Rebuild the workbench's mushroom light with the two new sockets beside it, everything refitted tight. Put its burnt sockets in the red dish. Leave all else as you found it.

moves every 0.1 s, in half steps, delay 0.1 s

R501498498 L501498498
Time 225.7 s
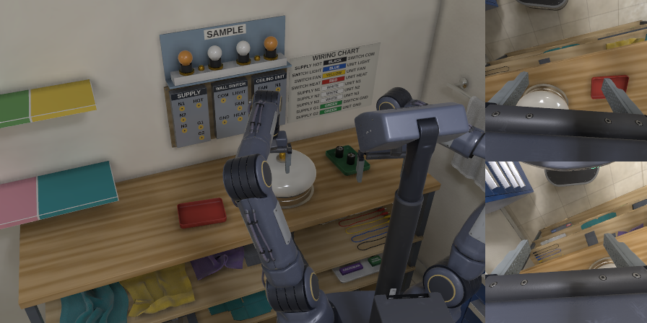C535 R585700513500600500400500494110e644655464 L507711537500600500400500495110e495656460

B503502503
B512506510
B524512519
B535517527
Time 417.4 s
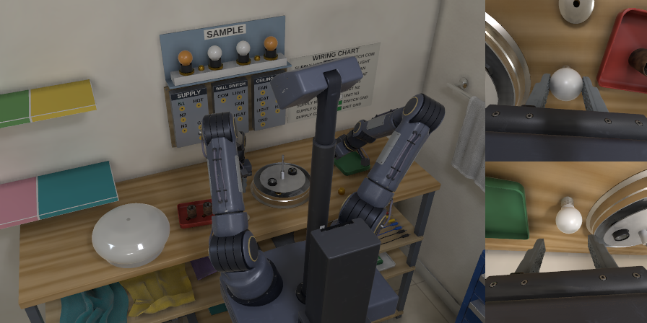C535 R572767632466584542421499439064e614667551 L481781599500600500404500471046e474673538

R492502500461532474500
R492504502454538472500
R488504501448544473497
R483504498443544476500
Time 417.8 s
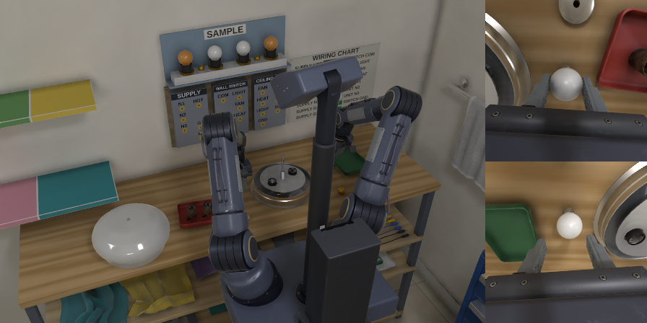C535 R570768633492598516407499463057e601668562 L481781599500600500404500471046e474673538

R486500495463528484500
R495498495486510493500
hold
hold
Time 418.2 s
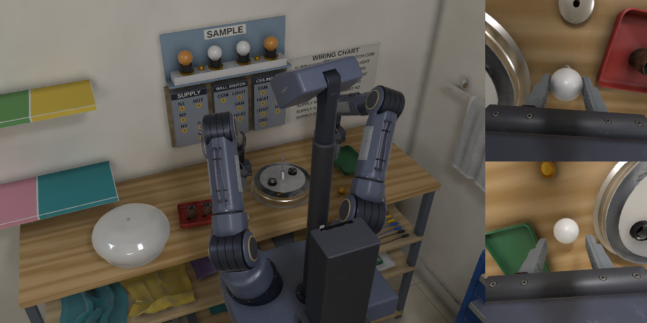C535 R569768633500600500403500475057e596672569 L481781599500600500404500471046e474673538

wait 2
R499500496 L500500500
R500500498
R500500498
Re507506503
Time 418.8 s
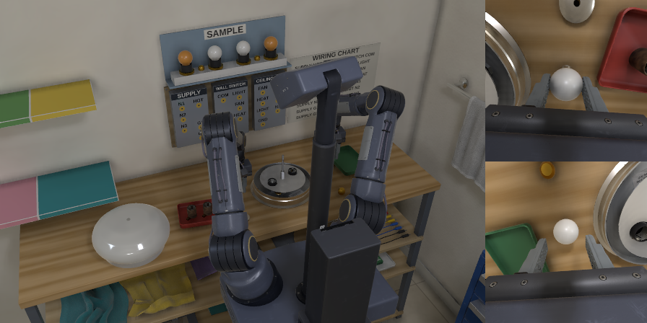C535 R569768633500600500403500475057e596672569 L481781599500600500404500471046e474673538

hold
R500498498
R500508498 L500486498500490500500
R499528496 L500464498500470500500
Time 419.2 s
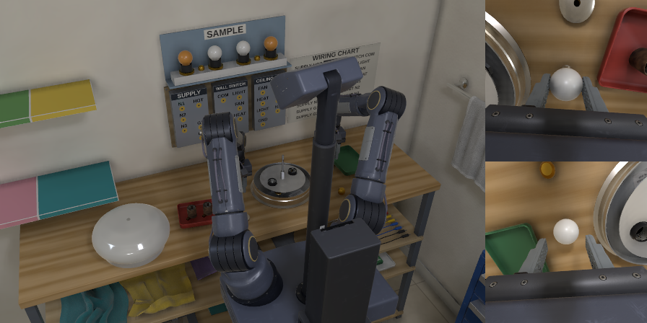C535 R569768633500600500403500475057e597673570 L481781599500600500405500470046e474673537

R499540496 L509446502500442500500
R500542498 L520442506500416500500
R500540498 L531448509500402500500
R500532498 L542460513500398500500
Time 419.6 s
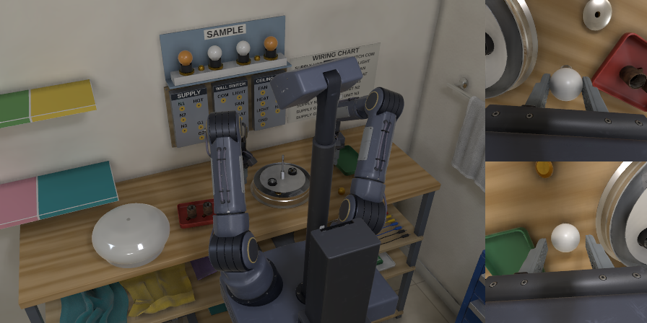C535 R569777633500600500403500475057e597676574 L484770600500600500431500428046e482669533

R500520498500500502487 L549466515500396500500
R500508498 L551472517500398500500
L556476518500394500500
L555482516500396500500
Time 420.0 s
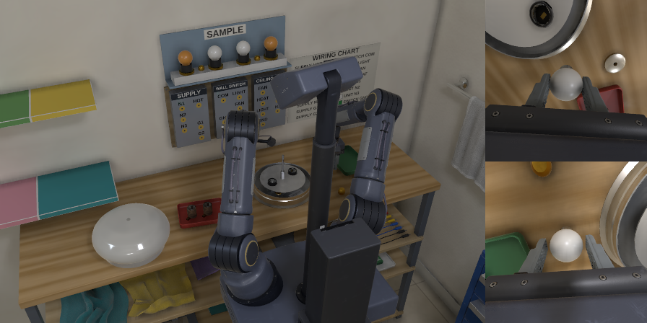C535 R569781633499600500403499475054e597677575 L495763604500600500502500400046e495670534

L557486517500396500500e568522509
L556488518500398500500e566526509
R500498498502500500497 L558488519502398500500
L554490518502400500500
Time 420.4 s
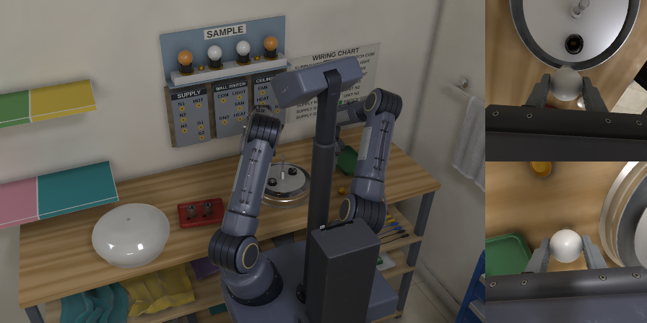C535 R569781633499600500403499475046e597677575 L507760609500600499572500430046e509675535

L540492511500426500500
L517496504500466500500
hold
hold
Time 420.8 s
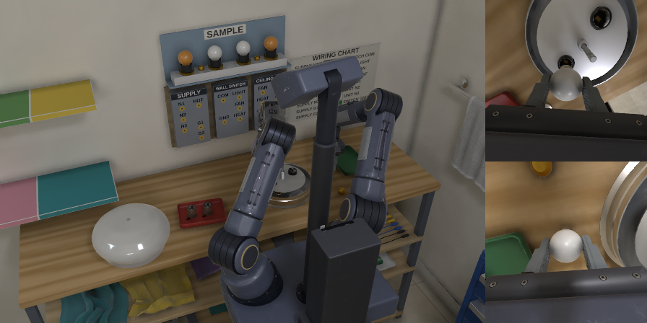C535 R569781633499600500403499475046e597677575 L514759611500600500594500467046e514678536

hold
L499498496500500500500
hold
R499496496
hold
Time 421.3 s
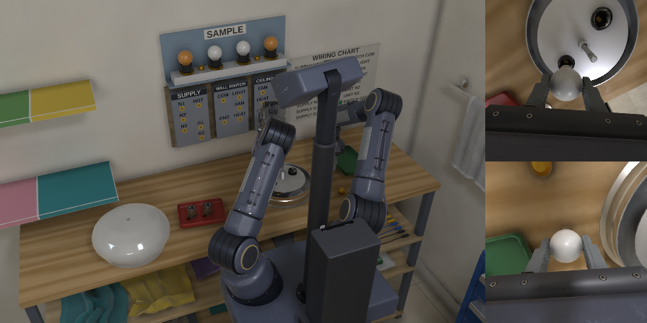C535 R569781633499600500403499475046e597677575 L514759611500600500594500467046e514678536

hold
hold
L500520498500490500500
L499540496500480500500
L499544496500484500500
